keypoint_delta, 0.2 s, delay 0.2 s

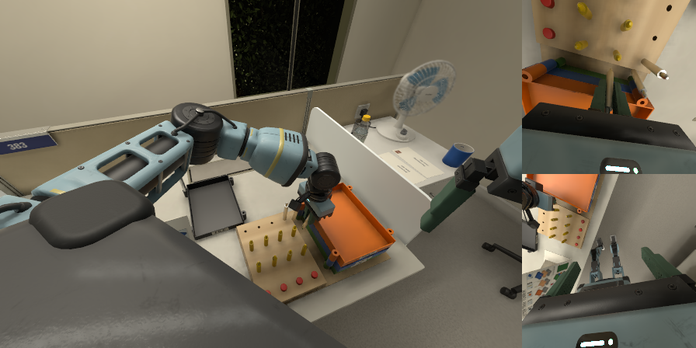R 251 204 101, 0 100 0, 84 0 -54, 110. L 154 546 363, 0 100 1, -38 -1 92, 13. Base. Head 32 44. Camera 658, 0 69 72, 100 0 0

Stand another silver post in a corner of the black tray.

R500500500 L490460508506500490497500514 B500500500
